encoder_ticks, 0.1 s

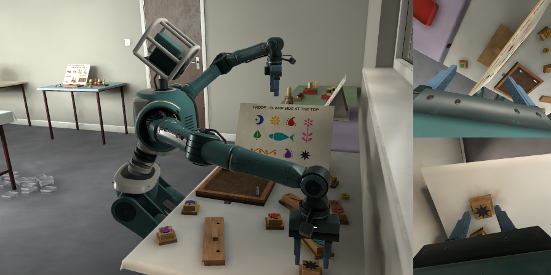R joints 97 63 -114 39 -74 81 -103, 469 -641 47, 0 0 -100, -98 21 0, 55. L joints 127 33 -104 72 -63 106 -140, 503 211 324, 0 0 -100, 0 -100 0, 110. Torso joints 259. Base. Camera 265 -1355 580, -5 96 -29, 100 4 -4
3151,2761,750,2497,1203,2972,878,55,3488,2418,869,2868,1333,3251,451,110,259,0,0,2048

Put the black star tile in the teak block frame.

3121,2757,755,2489,1214,2950,873,55,3488,2418,869,2868,1333,3251,451,110,259,0,0,2048
